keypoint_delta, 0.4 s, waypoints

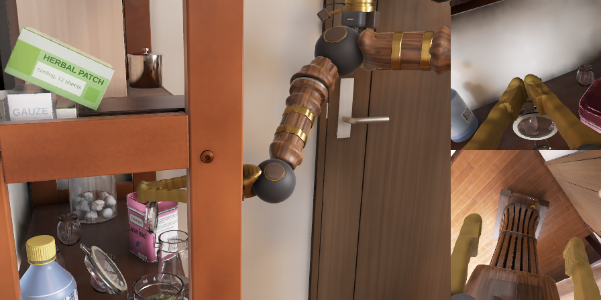R 307 97 1137, 0 100 0, 62 0 78, 100. L -129 266 729, -100 8 -3, -3 0 100, 0. Camera 429, 0 26 97, 100 0 0

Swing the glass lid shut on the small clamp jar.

R500500500500500500500500501 L533496500504528504504528495
